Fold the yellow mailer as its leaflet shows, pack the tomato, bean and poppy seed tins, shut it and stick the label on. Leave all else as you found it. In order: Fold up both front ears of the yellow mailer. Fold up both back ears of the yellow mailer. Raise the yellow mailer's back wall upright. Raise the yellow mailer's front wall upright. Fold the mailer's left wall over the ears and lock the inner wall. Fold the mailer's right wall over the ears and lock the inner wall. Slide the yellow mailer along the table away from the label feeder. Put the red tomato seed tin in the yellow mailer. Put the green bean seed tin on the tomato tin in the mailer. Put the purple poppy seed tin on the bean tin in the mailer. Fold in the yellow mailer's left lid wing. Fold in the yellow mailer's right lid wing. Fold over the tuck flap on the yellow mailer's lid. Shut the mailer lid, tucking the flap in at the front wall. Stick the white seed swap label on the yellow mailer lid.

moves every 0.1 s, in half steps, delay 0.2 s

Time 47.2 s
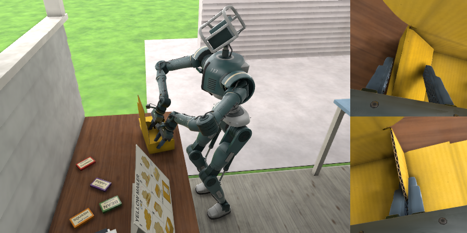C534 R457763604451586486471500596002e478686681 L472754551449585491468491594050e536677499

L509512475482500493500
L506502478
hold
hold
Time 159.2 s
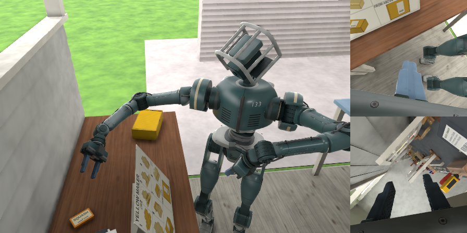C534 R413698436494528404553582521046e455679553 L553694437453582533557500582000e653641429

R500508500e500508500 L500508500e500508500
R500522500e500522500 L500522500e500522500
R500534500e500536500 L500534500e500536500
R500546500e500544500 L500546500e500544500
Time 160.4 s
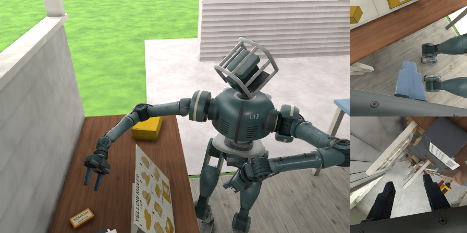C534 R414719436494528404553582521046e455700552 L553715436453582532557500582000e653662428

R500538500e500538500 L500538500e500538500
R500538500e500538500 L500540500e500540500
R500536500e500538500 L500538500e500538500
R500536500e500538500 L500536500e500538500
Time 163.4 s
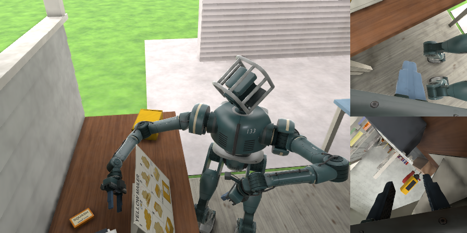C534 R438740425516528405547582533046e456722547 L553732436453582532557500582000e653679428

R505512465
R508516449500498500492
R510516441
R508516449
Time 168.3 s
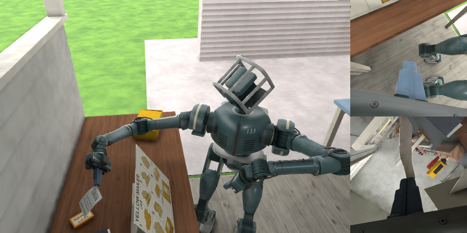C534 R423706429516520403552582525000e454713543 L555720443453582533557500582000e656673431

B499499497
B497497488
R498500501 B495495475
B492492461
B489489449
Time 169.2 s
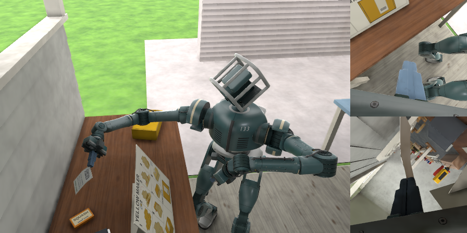C534 R404706467498520402555582516000e456713579 L537720457459582541570500571000e631673428

B484484422
B484485424
B485486428
B486487435
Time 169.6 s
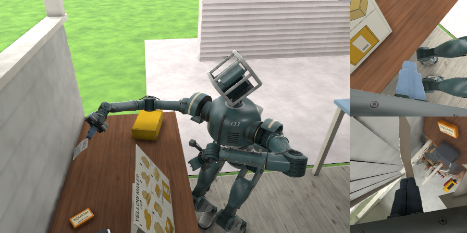C534 R390706519476520405557582503000e466713616 L518720479470582549585500553000e602673430

B488488444
B490490455
B493493467
B496496480
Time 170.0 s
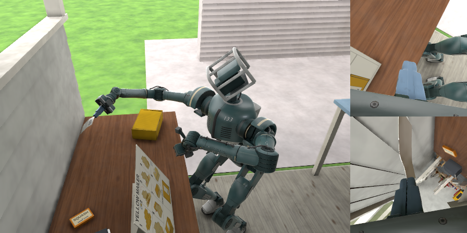C534 R388706563459520411557582492000e479713643 L506720500479582553593500537000e582673436

B499498491
B501497490
B502494480
B502490465
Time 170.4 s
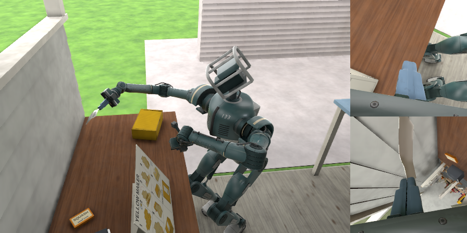C534 R389706575455520413557582489000e483713649 L504720507482582554595500532000e576673438

B503486453
B504483442
B504480434
B504478426
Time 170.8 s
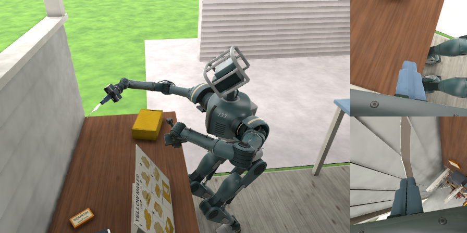C534 R389706600445520419555582483000e491713665 L495720519488582556598500522000e557673443

B504477423
B505477421
B505478423
B504479427
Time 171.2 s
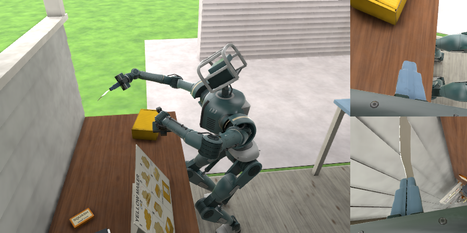C534 R396706648429520432550582472000e510713690 L482720546500582557600500500000e526673459

B504480434
B504483442
B503486452
B502490464
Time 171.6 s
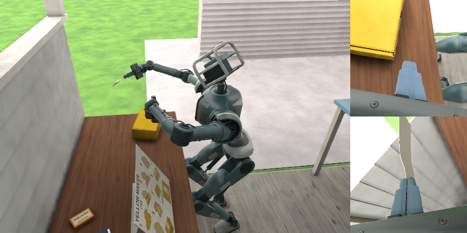C534 R412706691417520448543582462000e532713708 L475720574512582556598500479000e501673479

B502493477
hold
hold
hold
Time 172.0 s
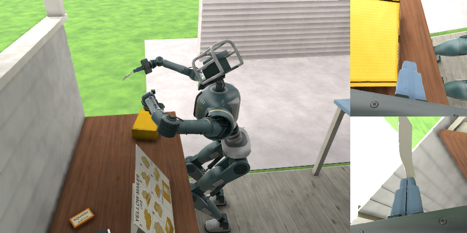C534 R422706710412520456539582458000e541713714 L474720587517582554595500470000e493673488

hold
hold
R517506458500490500500 L478506501500496500500
R533512416500480500500 L456512504500492500500
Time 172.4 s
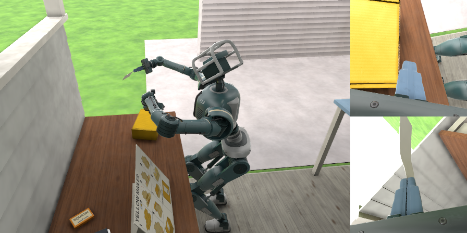C534 R422706709412520456540582458000e540713714 L474720587517582555596500470000e493673488

R540516396500476500500 L445516504500492500500
R541514397500476500500 L445514504500492500500
R543514399500476500500 L447514503500492500500e488506518
R543514399500474500500 L447514503500490500500e488506518
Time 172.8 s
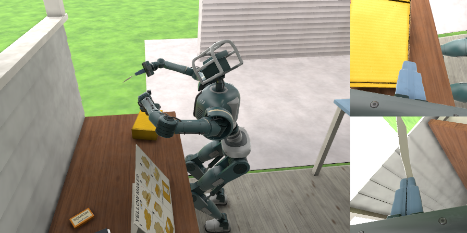C534 R428708693419520445544582464000e547713716 L466723588515582555597499475000e490676491

R543514397500474500500 L445514504501490502500e487506521
R542514399500476500500 L448516505501492502500
R543514399499476498500 L445516504498492501500
R543514399500476500500 L447514503498490501500
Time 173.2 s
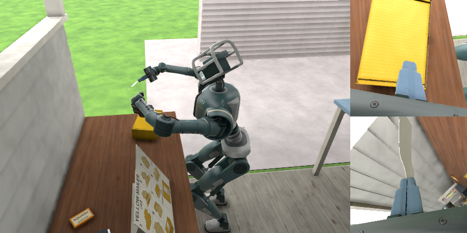C534 R437711672430520432550582472000e550713716 L454726588511582557598500481000e488678495

R542514399500474500500e490506498 L445514504500490500500
R543514399500474500500e485512496 L450514504501492502500
R542512401500476500500 L468508503
R544514400500476500500 L489502500500498500500
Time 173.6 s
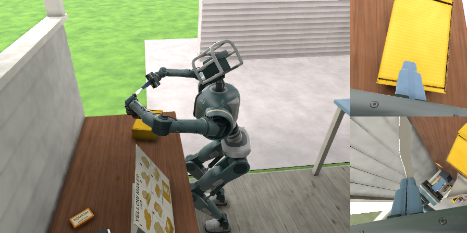C534 R446714650443520420554582481000e548715716 L443729589508582557599499488000e485681500

R545512402500476500500
R541512408500476500500
R526508443500484500500
R510504478
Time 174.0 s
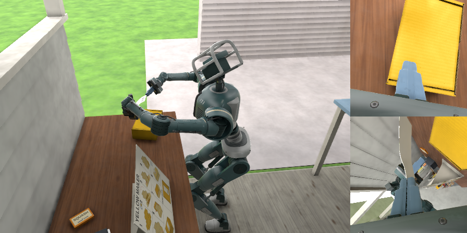C534 R455717629457520412557582491000e542720713 L440729589507582557599500489000e484681500

hold
hold
hold
hold
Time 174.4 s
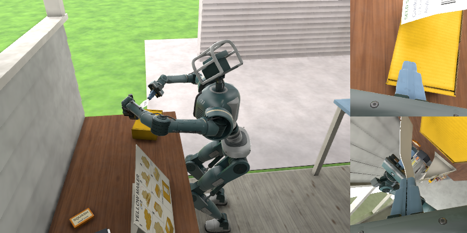C534 R457717624461520410557582493000e541721713 L440729589507582557599500489000e484681500

hold
R497500499
L499500498
hold
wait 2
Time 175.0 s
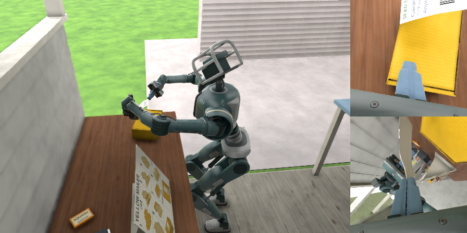C534 R457717624461520410557582493000e541721712 L440729589507582557599500489000e484681500

R508518492 L502504506
R513536486 L504508509
R517544484 L505512511
R519540488 L505510511
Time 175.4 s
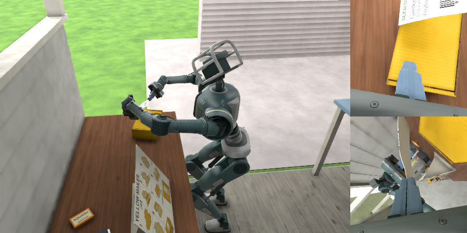C534 R458721623461520410557582493000e542722712 L441730590507582557599500489000e484682501

R523536492 L505510511
R526532495501500497500 L503510512
R527532497503500497500 L503510512
R524534496504498498500 L505510511e499496507
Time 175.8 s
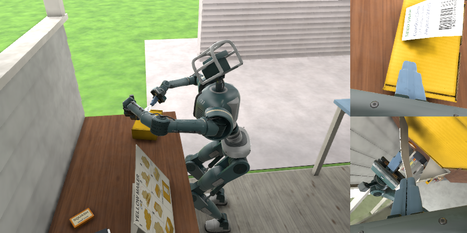C534 R463729621461520410557582494000e546723713 L441732592507582557599500489000e484682502

R521534498506498498500 L505510511500502500500
R519534498506498498500 L505510511
R514532498506498498500 L505512511
R510530498504498500500 L504510509
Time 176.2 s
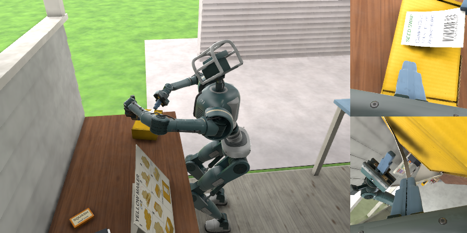C534 R468736620463524410559581497000e549722714 L442735595507582557599500488000e483682504

R506520499 L502506506
hold
hold
hold
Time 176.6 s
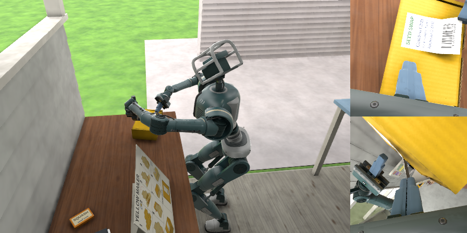C534 R469740620464525410559581499000e550723714 L443736596507582557599499488000e483683504

L503504533
L508508569
L511512587e486498569
L511512580
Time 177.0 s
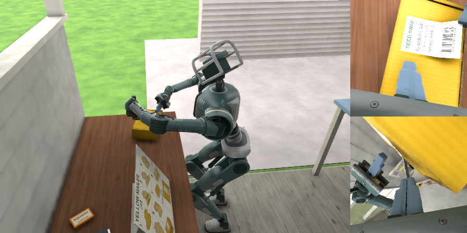C534 R469740620464525410559581499000e550723714 L444737603507582557599499488000e481684510

L506518560
L504528540501500502500
L502534519
L502532510
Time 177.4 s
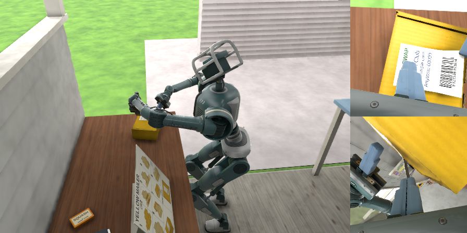C534 R469740620464525410559581499000e550723714 L445741616507582557599500488000e479685521

L502520504
L501522502
hold
hold
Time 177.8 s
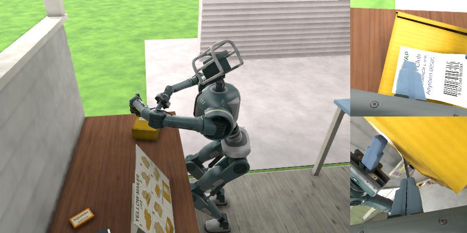C534 R469740620463525410558581499000e550723714 L445743617506582558599501488000e479687521

R500500500499500498516
hold
hold
R500502500
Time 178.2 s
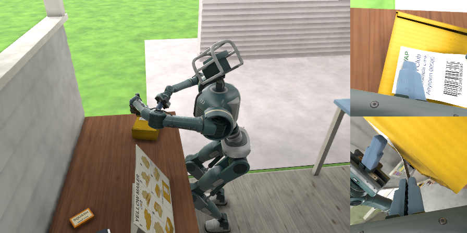C534 R469740620463525411559581499011e550723714 L445743617506581558599501488000e479687521

R504500509502500499500
R514494527
R521486543504498500534
R524476555506496499500
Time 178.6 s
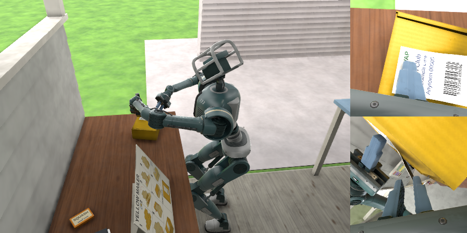C534 R471739622463526411559581499016e552720715 L445743617506581558599501488000e479687521

R523468564507496497500 L502508504
R521460569507498497500 L502486504e502486506
R519460564506498498500e536394502 L512476502e504476500
R517464554506498498500e533434497 L529478496
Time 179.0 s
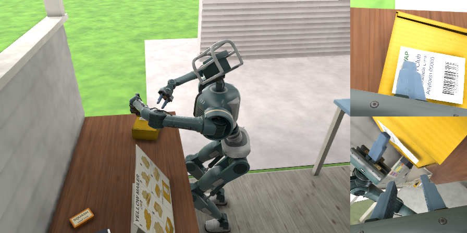C534 R476733635466531411560580505048e560701718 L445742617507582557599500488000e479686522

R513470545e533472497 L544492492
R511476541504498498500e527486497 L547500493
R507484527e516492497 L533516495
R502496510502500499500e506498499 L514534496
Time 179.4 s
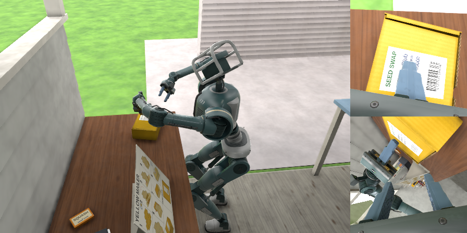C534 R479726645467534412561579508050e567691717 L453739616507582557599500488000e480681518

Re500502500 L502532499
hold
R500502500
hold
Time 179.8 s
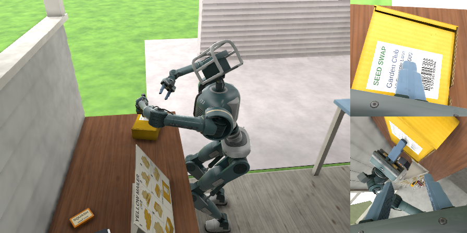C534 R479725647467535412561579509050e568691717 L455743616506582558599501488000e480682517

L501496502
L503478501
L530472498
L561484491
L555514491e507480486
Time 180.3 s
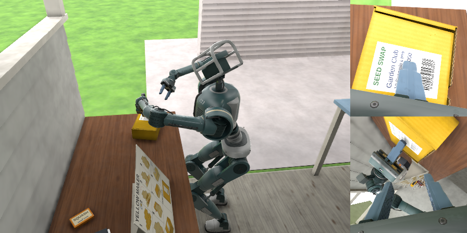C534 R479725647467535412561579509050e568691717 L455740616507582557599500488000e481680516

L524536496e500498500
L504534500e496508506
L500516500e497508503
Le498506501
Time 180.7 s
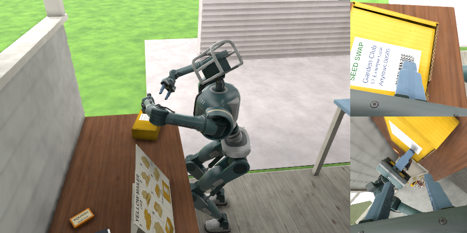C534 R479725647467535412561579509050e568691717 L464743615507582557599500488000e482678515

hold
L502510499
L500490500
L500464500497500499540
L498436496498500501540
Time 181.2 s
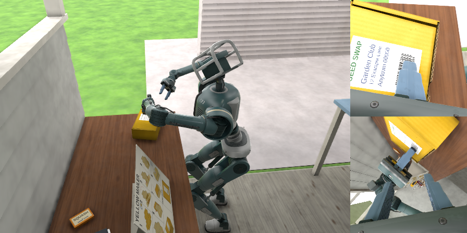C534 R479725647467535412561579509050e568691717 L464743615507581558599501488000e482678514

L497426488500500500540
L495440467500500500540e516474467
L493462444e518482451
L493474429e521490439
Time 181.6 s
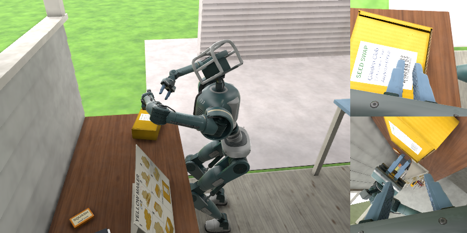C534 R479725647467535412561579509050e568691717 L464731613507582557599500488024e484673511

L492478427
L492480427499500498500
L492480427
L492480427e527504442
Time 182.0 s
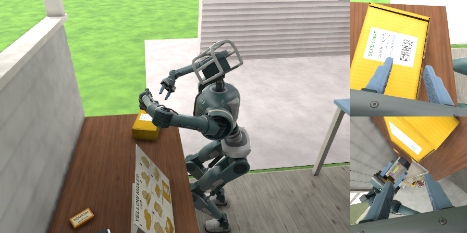C534 R479725647467535412561579509050e568691717 L463725599506582557599501488050e489672497

L491482430e529502446
L495488452
L498496481
L499500498
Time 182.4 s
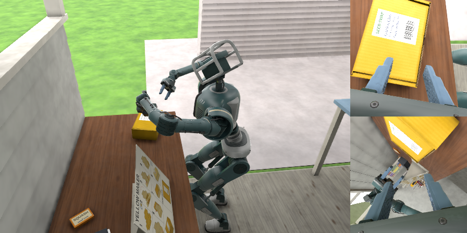C534 R479725647467535412561579509050e568691717 L461721583507582557599500488050e494673487

hold
hold
hold
hold
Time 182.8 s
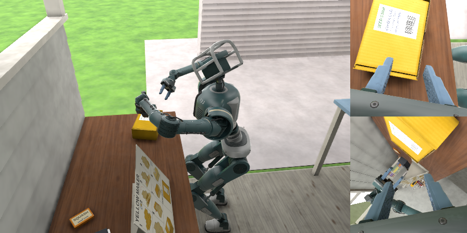C534 R479725647467535412561579509050e568691717 L461721583507582557599500488050e494673486

hold
hold
hold
hold
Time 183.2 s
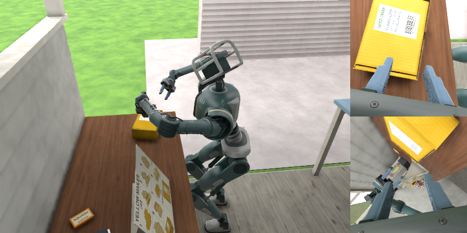C534 R479725647467535412561579509050e568691717 L461721583507582557599500488050e494673487

hold
hold
hold
hold
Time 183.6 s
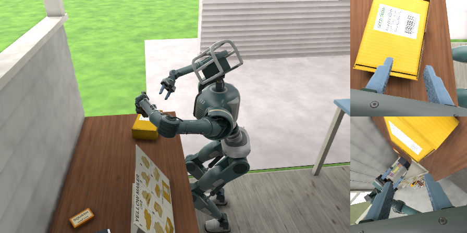C534 R479725647467535412561579509050e568691717 L461721583507582557599500488050e494673487

done
